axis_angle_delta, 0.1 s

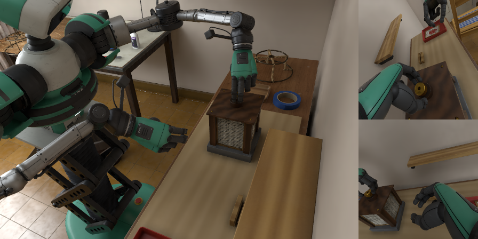R 482 -13 1034, 20 74 -64, 97 -26 1, 20, tips 15 30 124, 24 64 125, 7 64 125, -10 40 66, -22 39 59. L 584 222 1027, 0 1 -100, -32 95 1, 39, tips 15 -20 124, 24 -74 125, 7 -74 125, -10 -41 64, -21 -39 58. Base. Camera 771 -498 1533, -39 67 -63, 90 43 -10

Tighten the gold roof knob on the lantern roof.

right position: 0.1 -0.1 0.0; rotation: 0.37 0.64 -0.68 0.1; gripper: 2.0; thumb: 0.0 0.0 0.0; index: 0.0 -0.1 0.0; middle: 0.0 -0.1 0.0; ring: 0.0 0.0 0.0; little: 0.0 0.0 0.0
left position: 0.0 -0.1 0.1; rotation: -0.02 -0.01 1.00 27.4; thumb: 0.0 0.0 0.0; middle: 0.0 0.0 0.0; ring: 0.0 0.0 0.1; little: 0.0 0.0 0.2
